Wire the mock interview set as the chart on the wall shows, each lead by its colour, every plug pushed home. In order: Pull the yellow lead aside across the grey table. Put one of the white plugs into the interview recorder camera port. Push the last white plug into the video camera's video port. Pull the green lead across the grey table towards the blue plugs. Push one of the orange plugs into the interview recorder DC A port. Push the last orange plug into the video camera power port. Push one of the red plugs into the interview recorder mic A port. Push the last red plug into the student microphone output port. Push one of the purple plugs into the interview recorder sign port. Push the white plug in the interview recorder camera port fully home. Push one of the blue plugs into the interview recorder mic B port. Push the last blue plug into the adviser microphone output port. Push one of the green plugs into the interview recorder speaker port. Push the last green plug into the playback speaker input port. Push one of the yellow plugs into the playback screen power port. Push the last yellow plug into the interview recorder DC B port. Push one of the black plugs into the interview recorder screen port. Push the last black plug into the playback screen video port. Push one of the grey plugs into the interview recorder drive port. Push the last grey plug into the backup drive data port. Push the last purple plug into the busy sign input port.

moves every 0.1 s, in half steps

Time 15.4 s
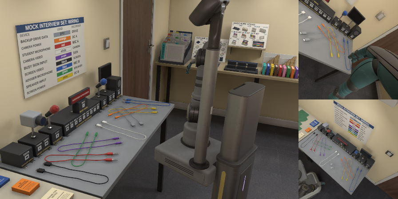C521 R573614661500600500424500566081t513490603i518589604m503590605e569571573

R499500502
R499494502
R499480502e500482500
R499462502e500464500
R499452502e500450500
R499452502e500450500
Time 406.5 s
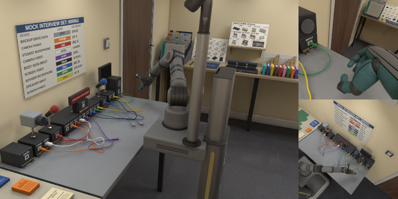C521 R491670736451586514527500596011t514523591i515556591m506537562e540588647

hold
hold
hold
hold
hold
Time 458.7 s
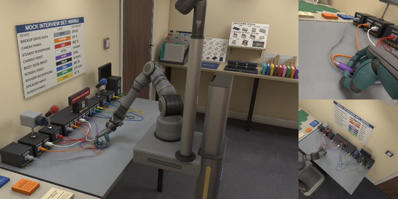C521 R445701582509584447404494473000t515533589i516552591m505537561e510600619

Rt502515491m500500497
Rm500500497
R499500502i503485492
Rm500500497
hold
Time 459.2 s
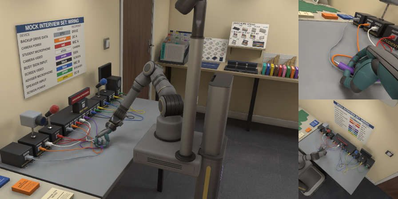C521 R445701582510584447404494473000t515533589i515551590m505537557e510600619

R501500503
R500488504498502499500i503485491m500500498
R497470507
R484446510499510497500
R465428515501524498500m500501499
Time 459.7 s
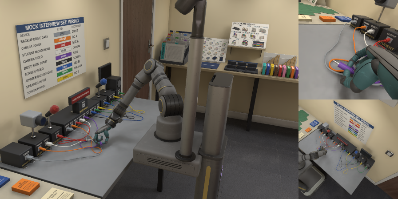C521 R444696583509584446403494475000t515533589i516551591m505537554e510597617

R460434515501528498500
R474458510498520499500
R489484504
hold
hold
hold
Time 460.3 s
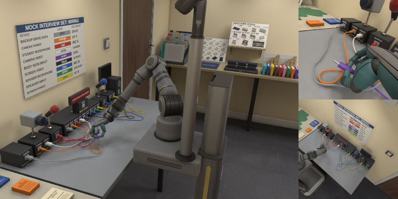C521 R439688585503584445401495488000t515533589i516551591m505538553e513590614

R470470517500522500500
R443440534500546500500
R428430549499562497500
R431442556499564497500
R434458563498564499500
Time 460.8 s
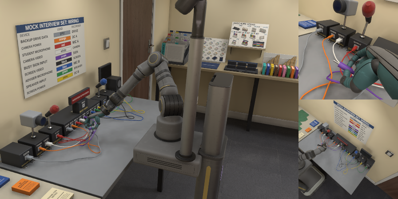C521 R428677592486583447402496520000t515533589i516551591m505538553e515585612

R441470568500564500500
R451478574499564497500
R459480582499566497500e551604567
R466482590499566497500e532590550
R471486594500568500500e512570532
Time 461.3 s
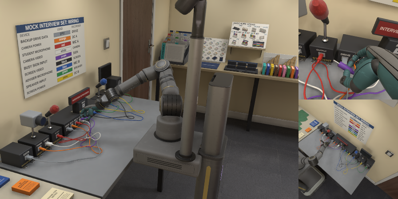C521 R416672610464583459424499565000t515533589i516551591m505538553e524601623

R480494594501566498500e493542515
R487498593501566498500e481530507
R497500589501566498500
R504498579501562498500
R505500553503542499500
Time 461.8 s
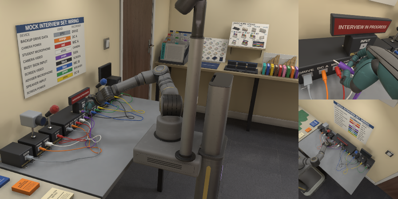C521 R413671629450584478461501592000t515533589i516551591m505538553e522607624

hold
R499500506
hold
hold
hold
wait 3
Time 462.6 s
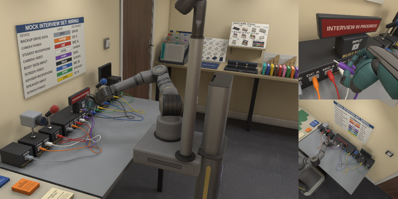C521 R413671634448584486474500596000t515533589i516551591m505538553e520607624

R509500524498524495500
R518500548497546488500e472500494
R527498561496562485500
R532498556498562484500
R533498548499558482500
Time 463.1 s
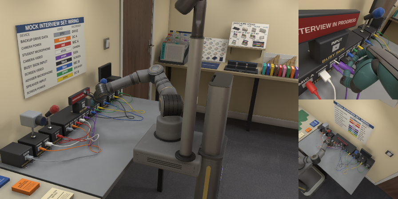C521 R419671645454589502510502599000t515533589i516551591m505538553e515606623

R528498539501552483500
R510502535501540483500
R491506533498526484500
R475510531498514484500
R470510524498506486500
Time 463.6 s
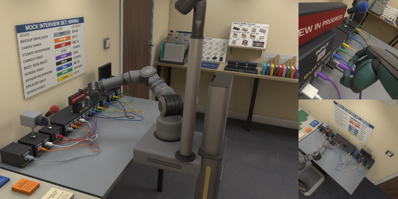C521 R419673653467594511534500594000t515533589i516551591m505538553e504608620

R477508512
hold
hold
R500498500500500500500
hold
hold
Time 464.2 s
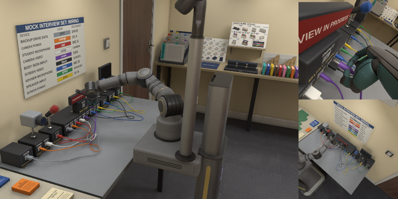C521 R417673654470595511534500594000t515533589i516551591m505538553e500610618

hold
R495498502500502496500
R488498503497504492500
R481498503496506489500
R484498502496506489500
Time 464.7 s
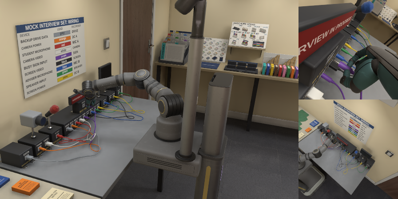C521 R415673654474596510536500593000t515533589i516551591m505538553e496612616

R487498501497506492500
R490498502
R491498505
R492500503
R494500504
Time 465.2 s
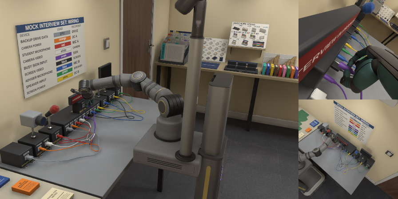C521 R413673654478597510539500592000t515533589i516551591m505538553e492614613

hold
hold
hold
R494500504
R490502507
hold
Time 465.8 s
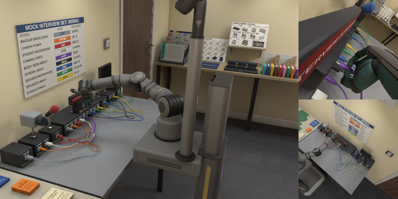C521 R412673655478597510539500592000t514533589i516551591m505538553e491615612

R492502503
R492500503
R490500502
R488500503
R488500503
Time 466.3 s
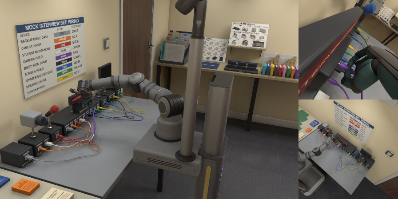C521 R411673655478597510539500592000t513533589i516551590m505538553e489615611

R486500502
R483502503
R483502503
R481502503
R484502502
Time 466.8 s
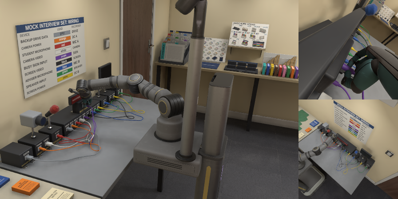C521 R409673656478597510539500592000t512533589i516551590m505538553e487617610

R483502503
hold
R486502502
hold
hold
R494502499
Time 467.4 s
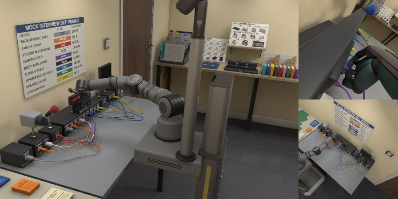C521 R409673656478597510540500592000t511534589i516551590m505538553e486617609

R499502497
R504502495
R510502493
hold
R506502496
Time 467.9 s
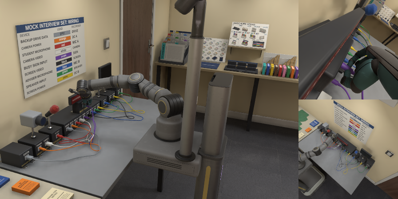C521 R410673655477597510539500592000t514533589i516551590m505538553e489615611

hold
hold
R500498500500500500500
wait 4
Rt502515490i502485491m500500499
hold
hold
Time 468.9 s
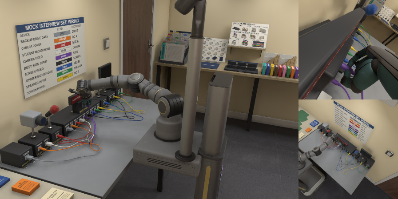C521 R410673655478597510539500592000t514533589i516551590m505538552e489615611

Rt502514491i502485492
Rt501507497i501492497
R505500498t500499500i500499500
Ri499501500
Rt500498499i500501499
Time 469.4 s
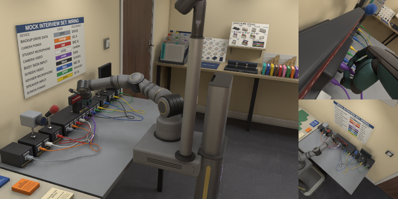C521 R410673655478597510539500592001t514532589i516553591m505538552e489615611

Rt500498500i500502499
Rt500497500i500503499
Rt499489502i498509500m500499504
Rt499484501i497514500m500498506
Rt499483502i497515503m500498506
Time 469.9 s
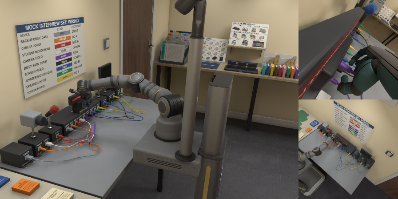C521 R410673655478597510539500592015t513522590i514562591m505536556e489615611

Ri499509502m500500505
Rt500492501m500501504
Rm500501503
hold
Rm500500501
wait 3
R502498501
